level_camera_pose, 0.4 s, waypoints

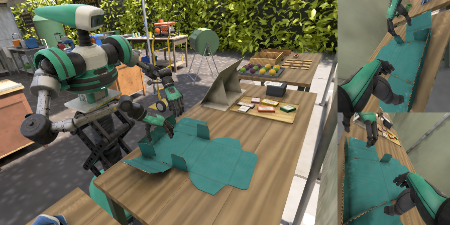R -87 487 717, 5 100 -2, 96 -5 26, 75, tips 15 4 125, 21 96 126, 4 93 125, -13 94 122, -28 94 107. L -20 499 966, 5 100 -4, -32 5 95, 78, tips 15 -1 124, 21 -94 125, 4 -93 125, -12 -94 122, -28 -97 106. Base. Camera 618, -4 46 89, 100 9 0
R478622429505600498596495526075t500500500i500500500m500500500r500500500l500500500 L495625491505600496468505595078t500500500i500500500m500500500r500500500l500500500 B500500500

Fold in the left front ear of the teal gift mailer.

R482627440505600498597496526066t500503499i501491500m500493500r500493500l500494501 L488627510510599493477509597075t500498500i500502500m500501500r500502500l500503501
